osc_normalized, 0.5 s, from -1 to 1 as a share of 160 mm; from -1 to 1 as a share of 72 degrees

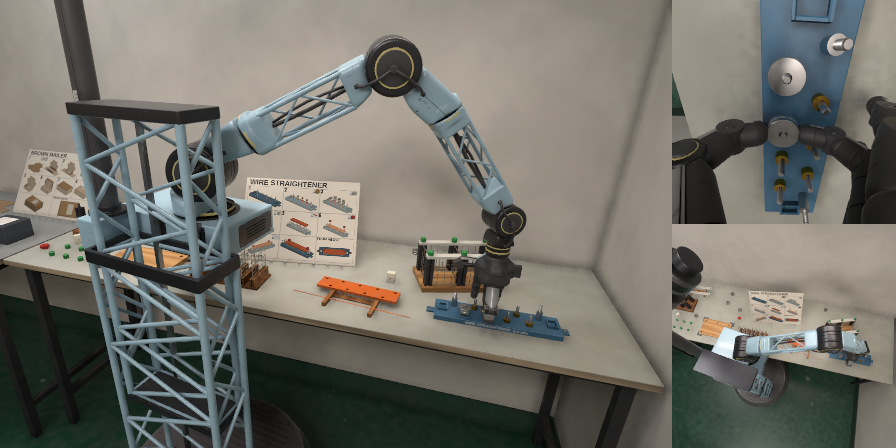R 346 -684 35, 0 0 -100, 99 13 0, 29, tips 0 -28 158, 30 99 175, 0 24 160, -30 95 176. Base. Camera -694 -687 653, 85 38 -36, 41 -91 2

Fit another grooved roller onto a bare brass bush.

[0.000, -0.001, -0.027, 0.000, 0.000, 0.000, 0.82, 0.000, -0.023, 0.009, 0.000, 0.000, 0.000, 0.000, 0.035, 0.018, 0.000, 0.000, 0.000, 0.000, 0.000, 0.000]
